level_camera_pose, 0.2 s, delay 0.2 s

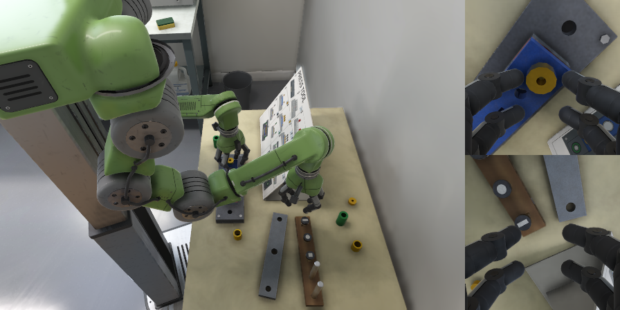R 156 776 458, 0 100 0, -89 0 46, 35, tips 18 -26 146, 18 25 146, -18 25 146, -18 -26 147. L -41 845 663, 4 100 -6, 79 0 61, 32, tips 18 24 146, 18 -24 146, -18 -24 146, -18 24 146. Base. Camera 927, -4 77 64, 100 5 0
R539694364500600500411500546035t500500500i500500500m500500500r500500500 L490711416504600494579500561032t500500500i500500500m500500500r500500500 B500500500

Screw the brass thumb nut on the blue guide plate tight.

R539694364500600500411500546034r500501499 L492711419507600500500500600032t500501500r500499500
